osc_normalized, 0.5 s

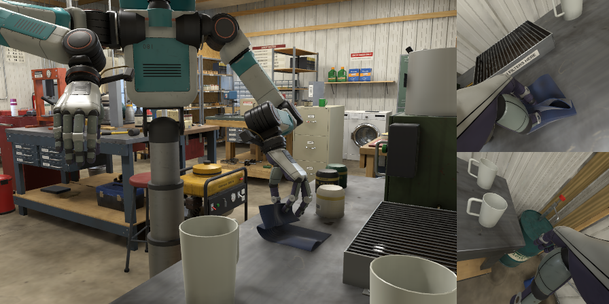R 517 -153 221, 0 0 -100, 100 0 0, 93, tips 15 -10 122, 21 103 119, 4 105 123, -13 105 119, -28 101 98. L 444 251 62, -1 -21 -98, -71 -69 15, 14, tips 17 -44 120, 22 -59 120, 4 -86 123, -13 -87 119, -28 -88 105. Camera 1222 -47 331, -96 21 -16, 21 98 -1

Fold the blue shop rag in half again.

[0.000, 0.000, 0.000, 0.000, 0.000, 0.000, -1.00, 0.000, 0.000, 0.000, 0.000, 0.000, 0.000, 0.000, 0.000, 0.000, 0.000, 0.000, 0.000, 0.000, 0.000, 0.000, -0.200, -0.189, 0.133, 0.353, -0.345, 0.014, 1.00, 0.000, 0.000, 0.000, 0.000, 0.000, 0.000, 0.000, 0.000, 0.000, 0.000, 0.000, 0.000, 0.000, 0.000, 0.000]
